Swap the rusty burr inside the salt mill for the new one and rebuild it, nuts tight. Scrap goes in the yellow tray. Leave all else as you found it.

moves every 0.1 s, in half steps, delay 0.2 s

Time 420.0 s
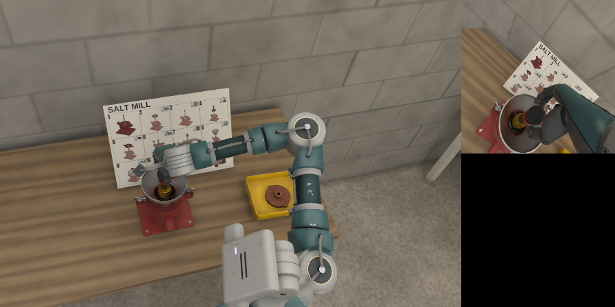C553 R482787441501600499446501584047t515516624i524578626m506578625r490541563l479540557e579726433

R499498498501412502500r500500502
R499498498501416502500r500499501
R500498500499418503500r500499501
R500500500498420501500r500499501e493556509
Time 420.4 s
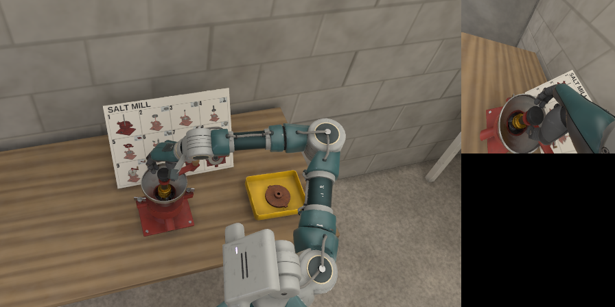C553 R482787441501600500408501539046t515516624i523577625m506577625r490541565l479539559e587729433

R499500498500418500500e479578512
R499502498500406500500e453582512
R501502497500394500500
R499500496500386500500
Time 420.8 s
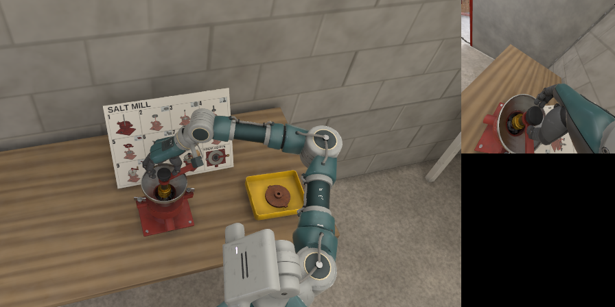C553 R482786441500600500404500473046t515516624i523577625m506577625r490540566l479539559e583744435

R499496496500384500500t500501500i500499500m500498500
R498500494502384499500t500505500i500495500m500495500
R501498496502388499500m500495500e385488485
R501496496502420499500t500504500i500496500m500495500
